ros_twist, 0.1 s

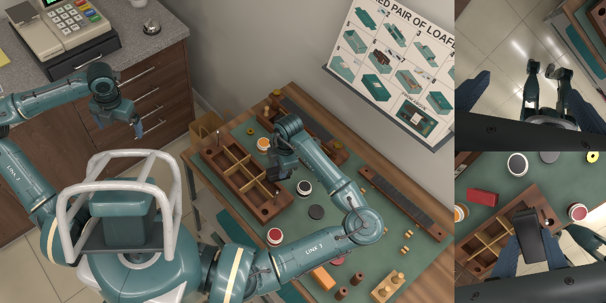R 423 -252 232, 0 -1 -100, -85 -53 0, 33. L 356 216 344, 0 0 -100, 0 -100 0, 110. Base. Camera -206 -276 1254, 53 16 -83, 28 -96 0

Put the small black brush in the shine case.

right_twist: {linear: {x: 0.084, y: 0.099, z: -0.035}, angular: {x: 0.00, y: -0.02, z: -0.70}}
right_gripper: {position: 0.000}
left_twist: {linear: {x: 0.000, y: 0.000, z: 0.000}, angular: {x: 0.00, y: 0.00, z: 0.00}}
left_gripper: {position: 0.110}
cmd_vel: {linear: {x: 0.000, y: 0.000}, angular: {z: 0.00}}
